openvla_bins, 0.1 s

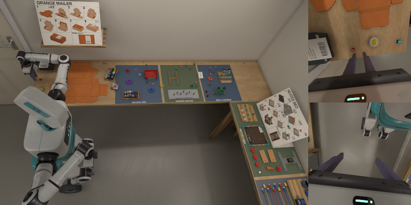R -373 365 1293, -10 50 86, -10 -86 50, 128. L -997 -209 1783, -10 51 85, 10 86 -50, 27. Base. Camera 2394, 10 -51 -86

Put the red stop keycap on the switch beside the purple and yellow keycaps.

128 128 128 128 128 128 255 129 127 138 128 129 129 54 128 128 128
